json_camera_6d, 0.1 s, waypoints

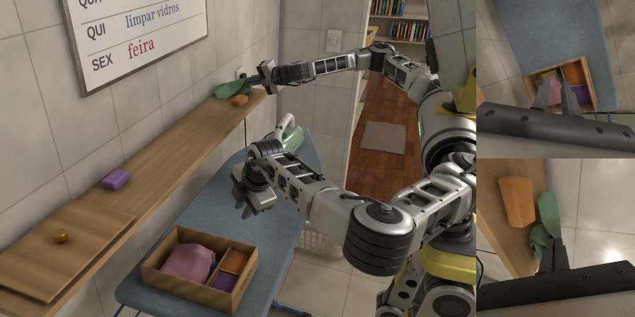R 38 -280 1422, -77 2 64, -41 -79 -46, 2. L 12 122 935, -21 61 76, 49 74 -46, 20. Base. Camera 1653, -2 -87 -50
{"right": {"position": [0.038, -0.280, 1.422], "rotation": [-0.493, 0.616, -0.615, -0.406, -0.787, -0.464], "gripper": 0.002}, "left": {"position": [0.012, 0.122, 0.935], "rotation": [0.844, -0.279, 0.459, 0.494, 0.740, -0.457], "gripper": 0.020}, "base": [0.000, 0.000, 0.000]}

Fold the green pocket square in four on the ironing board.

{"right": {"position": [0.040, -0.296, 1.416], "rotation": [-0.488, 0.627, -0.607, -0.398, -0.779, -0.485], "gripper": 0.004}, "left": {"position": [0.012, 0.122, 0.935], "rotation": [0.844, -0.279, 0.458, 0.491, 0.744, -0.453], "gripper": 0.020}, "base": [0.000, 0.000, 0.000]}
